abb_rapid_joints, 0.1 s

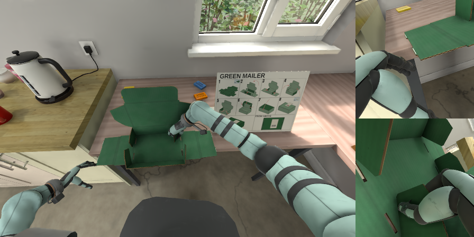R joints 51 17 -47 76 98 -82 -43, 449 45 844, 15 6 -99, -37 93 0, 0, tips 22 35 103, 17 43 106, 4 42 103. L joints -33 26 23 111 94 -58 1, 251 402 798, 18 -51 -84, -97 -22 -7, 81, tips 12 9 104, 18 -85 105, 3 -88 106. Torso joints 284. Base. Head 4 46. Camera 107 7 1407, 63 5 -77, 7 -100 -1
T_ROB_R: MoveAbsJ [51.4,16.8,-47.4,75.6,97.9,-82.2,-42.9], vmax, fine, tool0;
T_ROB_R: g_MoveTo 0.0;
T_ROB_R: Set_thumb [22.4,34.9,103.0];
T_ROB_R: Set_index [16.6,42.9,105.6];
T_ROB_R: Set_middle [3.7,41.8,103.0];
T_ROB_L: MoveAbsJ [-33.0,25.8,23.3,111.4,94.2,-57.5,1.2], vmax, fine, tool0;
T_ROB_L: g_MoveTo 80.6;
T_ROB_L: Set_thumb [12.4,8.6,103.7];
T_ROB_L: Set_index [18.1,-85.3,105.3];
T_ROB_L: Set_middle [3.1,-88.0,105.6];
Set_torso [283.7];
Set_base [0.0,0.0,0.0];
Set_head [4.2,46.2];

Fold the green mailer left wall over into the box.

T_ROB_R: MoveAbsJ [50.6,15.9,-47.2,72.8,97.0,-81.1,-46.2], vmax, fine, tool0;
T_ROB_R: Set_thumb [14.2,46.0,99.4];
T_ROB_R: Set_index [16.6,34.5,101.1];
T_ROB_R: Set_middle [3.7,42.4,103.3];
T_ROB_L: MoveAbsJ [-31.5,25.1,22.0,107.0,102.9,-58.4,-3.4], vmax, fine, tool0;
T_ROB_L: Set_thumb [12.5,10.0,103.4];
T_ROB_L: Set_index [18.1,-89.5,103.8];
T_ROB_L: Set_middle [3.2,-89.1,105.4];
Set_torso [282.8];
